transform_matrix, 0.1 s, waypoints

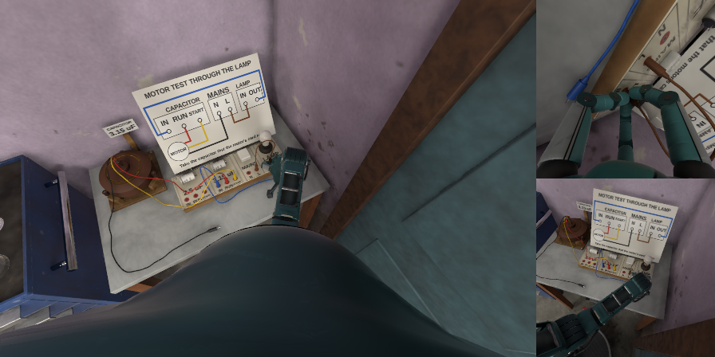R 591 30 50, 65 41 -65, 51 40 76, 4, tips 0 -3 145, 13 7 151, -12 7 151. Camera 96 5 818, 49 4 -87, 8 -100 0
matrix: -0.565 0.512 0.647 0.591 0.824 0.395 0.407 0.030 -0.047 0.762 -0.645 0.050; gripper: 0.004; thumb: 0.000 -0.003 0.145; index: 0.013 0.007 0.151; middle: -0.012 0.007 0.151

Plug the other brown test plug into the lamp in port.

matrix: -0.559 0.513 0.651 0.571 0.828 0.394 0.400 0.018 -0.052 0.762 -0.645 0.078; thumb: 0.000 -0.006 0.146; index: 0.013 0.007 0.150; middle: -0.011 0.007 0.151
